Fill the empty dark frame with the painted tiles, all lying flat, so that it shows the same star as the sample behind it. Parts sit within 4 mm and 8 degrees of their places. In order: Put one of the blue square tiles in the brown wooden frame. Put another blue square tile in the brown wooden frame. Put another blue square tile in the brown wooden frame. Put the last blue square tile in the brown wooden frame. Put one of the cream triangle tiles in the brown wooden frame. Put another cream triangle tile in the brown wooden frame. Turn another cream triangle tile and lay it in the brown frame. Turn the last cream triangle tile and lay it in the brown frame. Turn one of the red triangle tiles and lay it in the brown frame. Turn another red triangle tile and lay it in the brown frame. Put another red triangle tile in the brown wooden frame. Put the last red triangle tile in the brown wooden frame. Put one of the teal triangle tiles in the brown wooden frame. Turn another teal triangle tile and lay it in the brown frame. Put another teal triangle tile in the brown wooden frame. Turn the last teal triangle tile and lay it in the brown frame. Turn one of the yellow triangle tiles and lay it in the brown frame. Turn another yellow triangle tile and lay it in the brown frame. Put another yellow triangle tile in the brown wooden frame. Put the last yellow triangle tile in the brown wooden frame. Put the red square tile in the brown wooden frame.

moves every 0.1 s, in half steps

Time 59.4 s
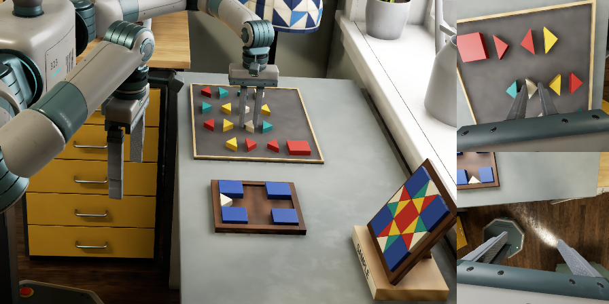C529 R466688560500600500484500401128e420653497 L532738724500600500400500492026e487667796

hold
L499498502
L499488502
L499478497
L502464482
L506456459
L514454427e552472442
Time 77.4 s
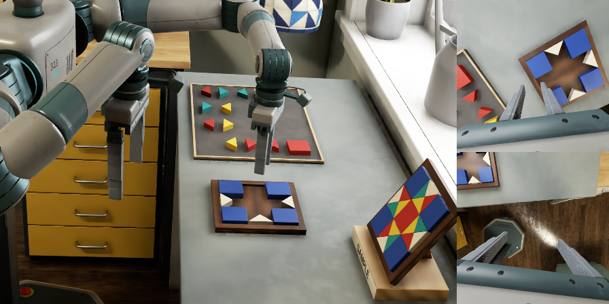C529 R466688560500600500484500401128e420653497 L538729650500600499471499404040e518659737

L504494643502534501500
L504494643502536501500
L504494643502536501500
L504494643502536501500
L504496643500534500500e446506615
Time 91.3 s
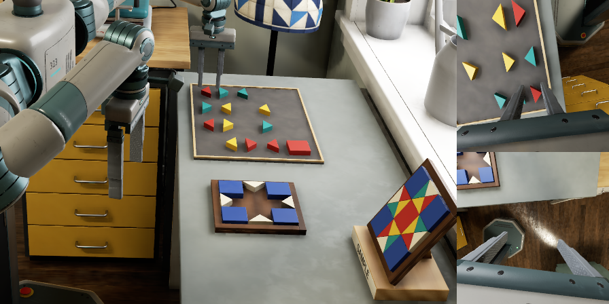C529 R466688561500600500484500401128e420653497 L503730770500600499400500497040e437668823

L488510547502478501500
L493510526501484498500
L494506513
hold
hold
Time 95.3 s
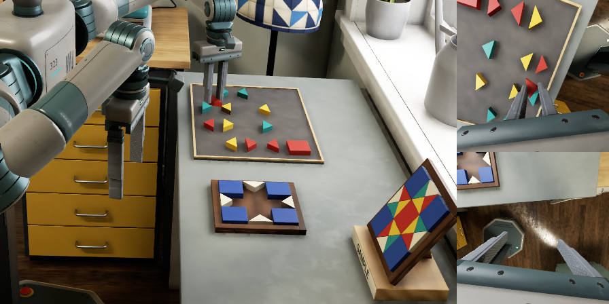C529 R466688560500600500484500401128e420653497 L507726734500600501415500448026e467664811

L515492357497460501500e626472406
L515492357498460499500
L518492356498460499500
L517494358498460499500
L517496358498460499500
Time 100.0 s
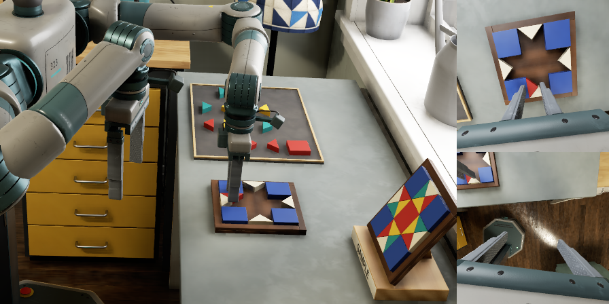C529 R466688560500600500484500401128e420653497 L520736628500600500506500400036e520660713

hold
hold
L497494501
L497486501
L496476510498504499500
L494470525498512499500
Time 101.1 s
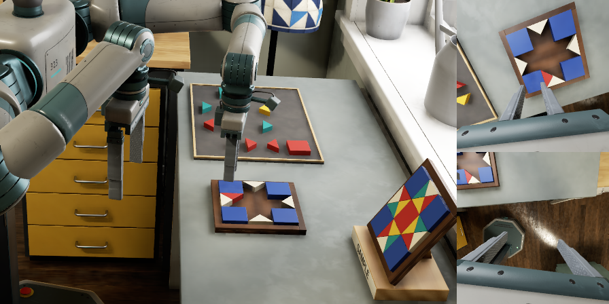C529 R466688560500600500484500401128e420653497 L518729642501600499483500401040e519656727

L480488610502550501500
L480490610502552501500
L480492610502552501500
L480494610502552501500
L480496610502550501500
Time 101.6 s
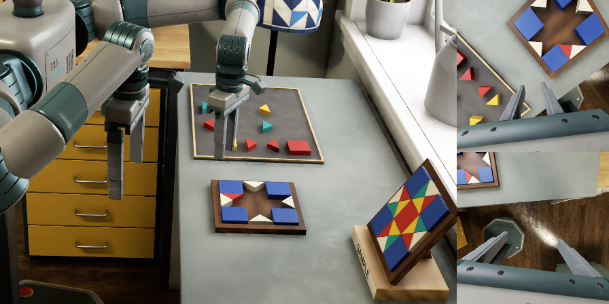C529 R466688560500600500484500401128e420653497 L515727662500600500452500412040e515656749

L479498611502550501500
L481500612500550500500
L482500611500550500500e450504605
L482502611502550501500e446506603
L480502610502550501500
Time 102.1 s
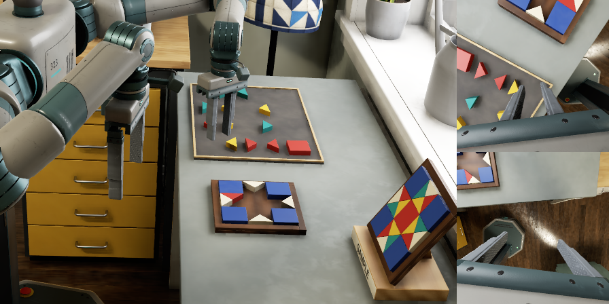C529 R466688560500600500484500401128e420653497 L511727687501600499422500437040e506658772

L480504610502552501500
L480506610502552501500
L480508610500552500500
L480510605500550500500
L482512599500548500500
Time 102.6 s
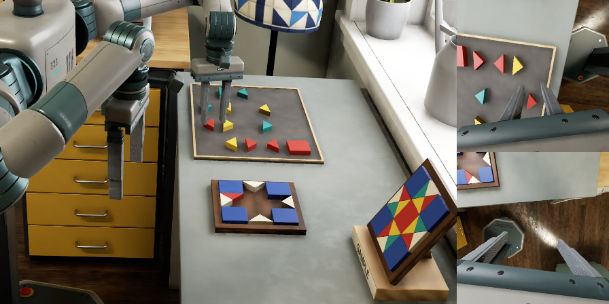C529 R466688560500600500484500401128e420653497 L507728709500600499405500470040e490661793

L486512585502544501500
L488514565503538499500
L492514544503528499500
L493512526500520500500
L496508514500512500500
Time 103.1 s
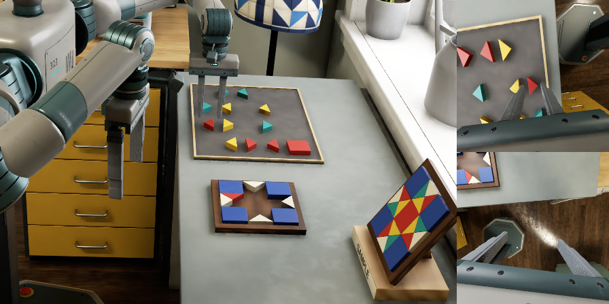C529 R466688560500600500484500401128e420653497 L505731721500600500400500493040e479664803

L499504506500508500500
hold
hold
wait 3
L498500499
L497500498
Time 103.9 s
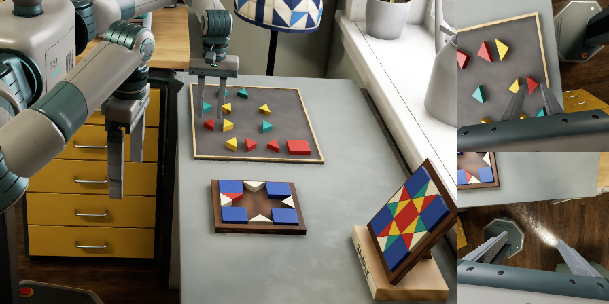C529 R466688560500600500484500401128e420653497 L505732722500600500400500498040e479665803

hold
hold
L498498499
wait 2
L499510502
L497520501
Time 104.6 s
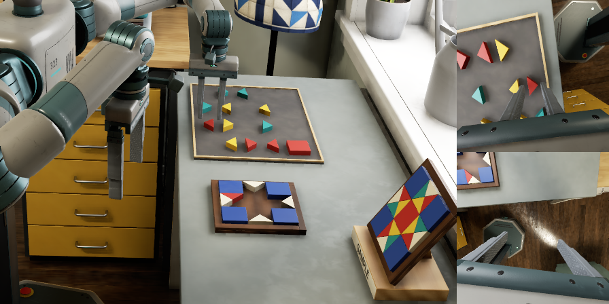C529 R466688560500600500484500401128e420653497 L505733722500600500400500498040e479665803

L497526501
L497524501e503504495
L499516502
L500508500
hold
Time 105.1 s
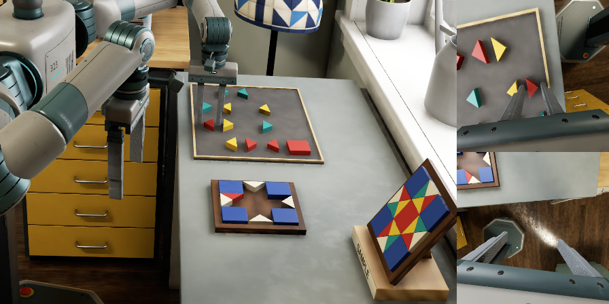C529 R466688560500600500484500401128e420654498 L505737722500600500400500498040e479666803

L497500501
hold
L497500501500500500481
hold
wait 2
L499494502
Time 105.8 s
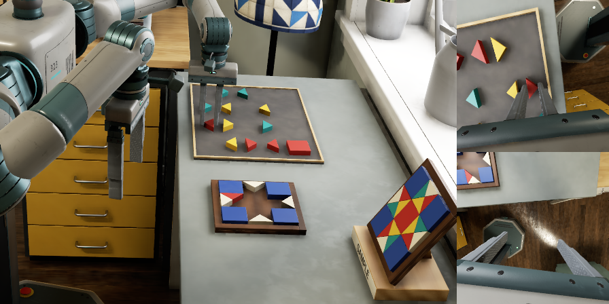C529 R466688560500600500484500401128e420653498 L505737722500600500400500498026e479666803

L497484501
L501472494500504500500
L508462479500510500500
L518458455500520500500
L530460427500530500500
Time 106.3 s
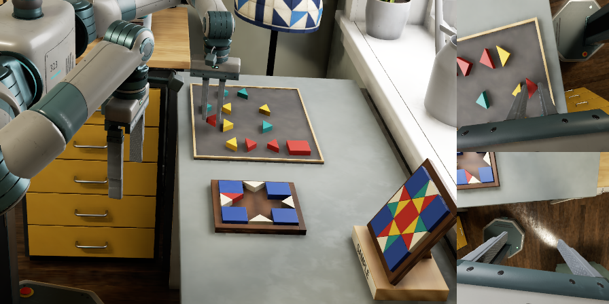C529 R466688560500600500484500401128e420653498 L506732719500600500400500503026e482664801

L538466406500538500500
L544474393500544500500
L545480387498546499500
L547484385498548499500
L547486385499548497500e575484389
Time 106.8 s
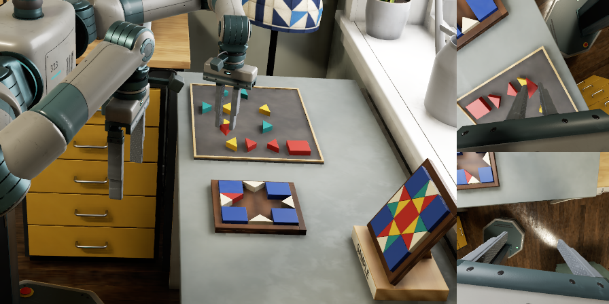C529 R466688560500600500484500401128e420653498 L515727698499600500405499532026e499661781

L548488387499548497500
L548490387499548497500
L548494387498548499500
L549496385498548499500
L549496385498548499500
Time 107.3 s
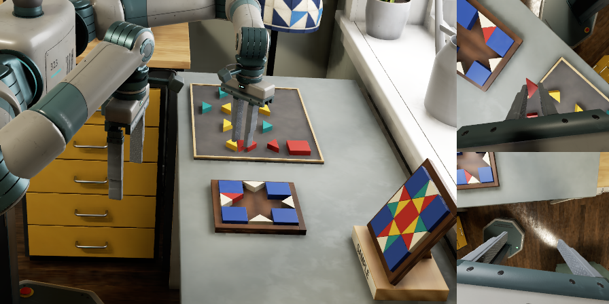C529 R466688560500600500484500401128e420653497 L526725675499600501422499563026e512659758

L548498387498548499500
L548498387498548499500e530500385
L548502387498548499500
L548502387498548496500
L548506387498548496500
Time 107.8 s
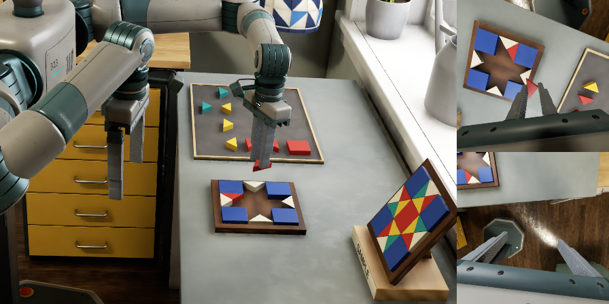C529 R466688560500600500484500401128e420653497 L537726648499600501451499587026e519659733

L547506388498548496500
L547510393498548499500
L545514399498548499500
L539516414499544497500
L529518433499536497500
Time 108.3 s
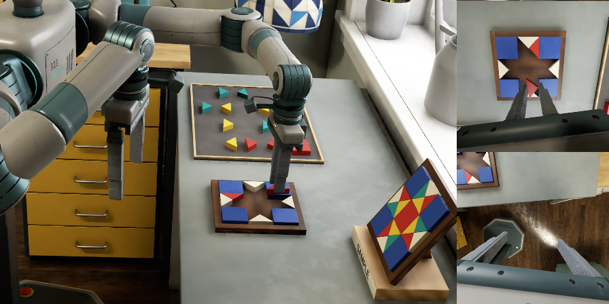C529 R466688560500600500484500401128e420653497 L546729627499600501482499598026e520662709

L520516456498526496500e495510443
L512514477497518498500e498506466
L506510490498512499500
hold
hold
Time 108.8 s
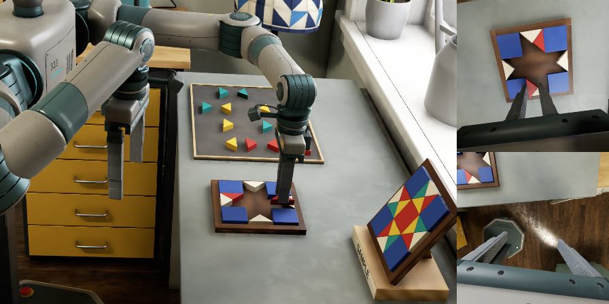C529 R466688560500600500484500401128e420653497 L549731622500600500493500600026e519664702

hold
hold
L498498503
hold
hold
L498498503
L499498506
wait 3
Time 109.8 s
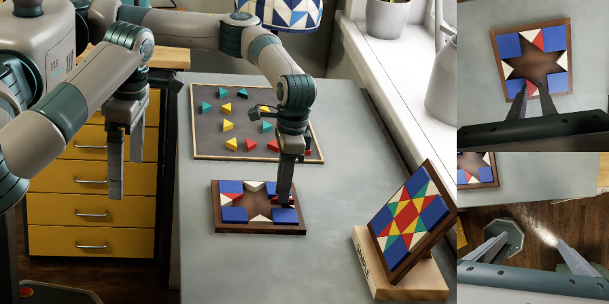C529 R466688560500600500484500401128e420653497 L549731623500600500493500600026e519664703

hold
L497502501500502500500
L496508502
L496514502
L496518502
L499516502
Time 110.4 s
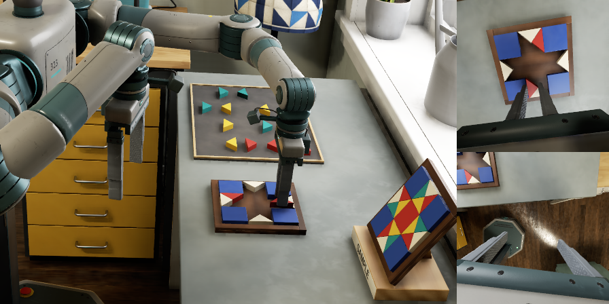C529 R466688560500600500484500401128e420653497 L548733623500600500494500600026e519665703

L502512501
L504508500
L505504499
hold
hold
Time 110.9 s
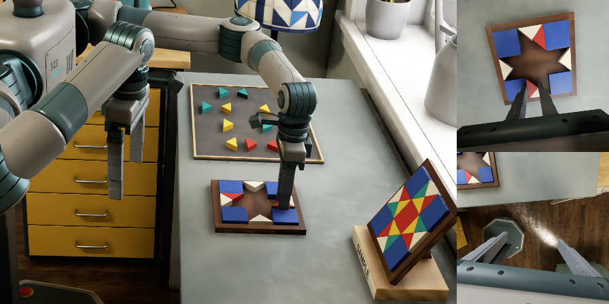C529 R466688560500600500484500401128e420653497 L549736622499600500494500600026e519666702

hold
L498498503498500499510
L498498503498500499508
hold
hold
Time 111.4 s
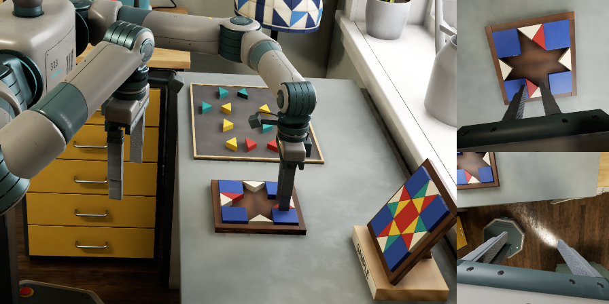C529 R466688560500600500484500401128e420653497 L549736622500600500494500600034e519666702

hold
L499492502
L498486503
L496476510500494500500
L495468520500486500500
L490466539500474500500
